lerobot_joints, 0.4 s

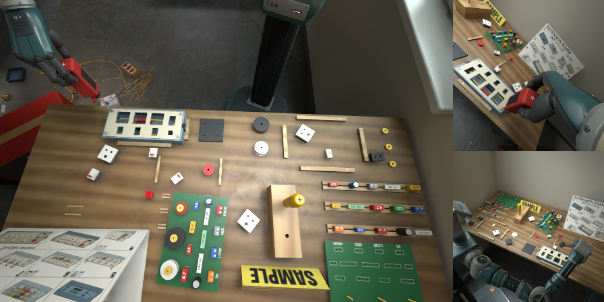R joints 67 67 -36 80 93 -86 -28, 561 -406 239, 2 1 -100, 81 58 3, 37, tips 15 18 125, 23 70 126, 5 71 125, -10 43 56, -22 42 50. Torso joints 640. Base. Camera 734 94 667, -30 -12 -95, -40 92 1
{"j1.pos": 66.6, "j2.pos": 67.4, "j3.pos": -35.5, "j4.pos": 79.6, "j5.pos": 92.5, "j6.pos": -85.9, "j7.pos": -27.6, "grip.pos": 38, "thumb_x.pos": 14.8, "thumb_y.pos": 18.3, "thumb_z.pos": 124.7, "index_x.pos": 22.9, "index_y.pos": 69.7, "index_z.pos": 125.6, "middle_x.pos": 5.5, "middle_y.pos": 70.6, "middle_z.pos": 125.4, "ring_x.pos": -9.8, "ring_y.pos": 43.4, "ring_z.pos": 55.9, "little_x.pos": -21.8, "little_y.pos": 42.0, "little_z.pos": 50.4, "t1.pos": 640.5, "forward.pos": 0.0, "left.pos": 0.0, "turn_left.pos": 0.0}

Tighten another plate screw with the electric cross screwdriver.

{"j1.pos": 68.0, "j2.pos": 65.7, "j3.pos": -35.2, "j4.pos": 76.7, "j5.pos": 94.4, "j6.pos": -89.2, "j7.pos": -33.7, "grip.pos": 23, "thumb_x.pos": 21.0, "thumb_y.pos": 33.5, "thumb_z.pos": 122.1, "index_x.pos": 22.0, "index_y.pos": 62.7, "index_z.pos": 123.5, "middle_x.pos": 5.5, "middle_y.pos": 63.2, "middle_z.pos": 123.4, "ring_x.pos": -9.9, "ring_y.pos": 43.5, "ring_z.pos": 55.8, "little_x.pos": -21.5, "little_y.pos": 42.0, "little_z.pos": 50.3, "t1.pos": 640.6, "forward.pos": 0.0, "left.pos": 0.0, "turn_left.pos": 0.0}
